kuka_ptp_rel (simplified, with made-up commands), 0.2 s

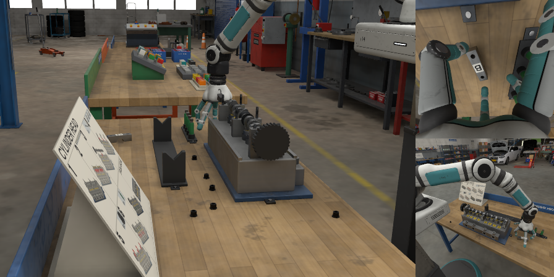R joints 52 77 61 0 42 7, 467 -513 48, 0 0 -100, 53 -85 0, 100, tips 0 -58 146, 113 -36 129, 34 47 147, -34 47 147, -112 -36 130. Torso joints 862. Base. Camera 789 1182 466, -16 -95 -26, -99 17 1

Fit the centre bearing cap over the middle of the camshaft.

PTP_REL {A1 0.02, A2 1.28, A3 -1.21, A4 0.00, A5 -0.07, A6 -0.02}
